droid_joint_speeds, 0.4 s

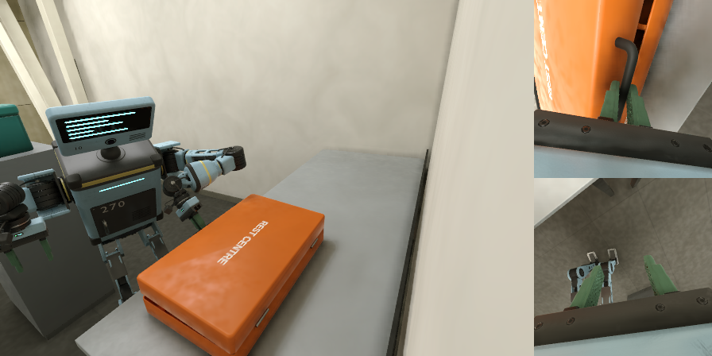R joints 137 68 -86 125 -73 103 58, 394 -309 205, 0 0 -100, 1 -100 0, 59. L joints 125 40 -98 134 52 -99 19, 484 177 120, 62 19 -76, -73 -22 -64, 12. Torso joints 360. Base. Camera 1321 -165 678, -72 58 -39, 65 76 -7

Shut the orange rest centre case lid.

[0.00, 0.00, 0.00, 0.00, 0.00, 0.00, 0.00, 0.47, -0.04, 0.00, -0.03, 0.01, -0.05, 0.01, 0.02, 0.92, 0.000, 0.000, 0.000, 0.000]
